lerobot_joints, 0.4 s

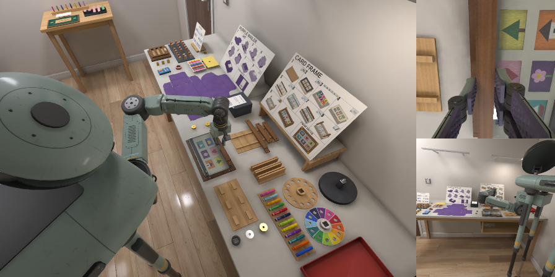R joints -49 100 84 114 -102 -92 -121, 664 -66 58, 0 1 -100, -83 56 0, 22. Torso joints 620. Base. Camera 92 -416 920, 51 38 -77, 55 -83 -4
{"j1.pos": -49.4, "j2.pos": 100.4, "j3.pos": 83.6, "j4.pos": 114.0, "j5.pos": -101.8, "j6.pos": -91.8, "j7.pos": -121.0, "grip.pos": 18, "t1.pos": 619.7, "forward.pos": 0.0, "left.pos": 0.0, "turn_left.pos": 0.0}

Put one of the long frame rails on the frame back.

{"j1.pos": -48.9, "j2.pos": 100.2, "j3.pos": 83.8, "j4.pos": 113.9, "j5.pos": -101.6, "j6.pos": -91.7, "j7.pos": -121.3, "grip.pos": 11, "t1.pos": 619.6, "forward.pos": -0.1, "left.pos": 0.0, "turn_left.pos": 0.0}
